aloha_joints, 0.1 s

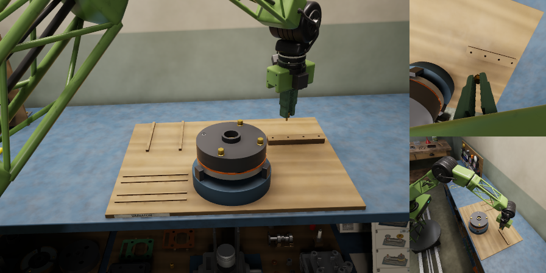R joints 10 47 73 0 59 -72, 1002 -173 107, 0 0 -100, 88 -47 0, 11. Torso joints 577. Base. Camera 218 -441 538, 71 48 -51, 54 -84 -4
[0.180, 0.824, 1.279, -0.004, 1.038, -1.258, 0.10, 0.577, 0.000, 0.000, 0.000]

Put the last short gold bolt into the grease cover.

[0.168, 0.766, 1.365, -0.003, 1.017, -1.534, 0.00, 0.577, 0.000, 0.000, 0.000]
